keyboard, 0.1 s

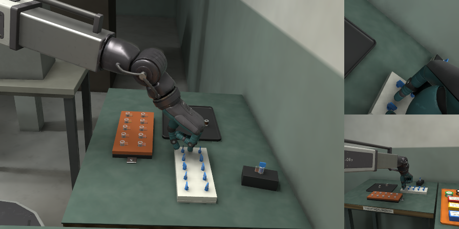R 59 457 700, -9 100 0, 99 9 -5, 1, tips 22 32 122, 21 66 123, 6 29 74, -7 27 66, -18 29 66. Base. Camera 495, 3 46 89, 100 -7 0

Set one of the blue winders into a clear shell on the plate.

> x1
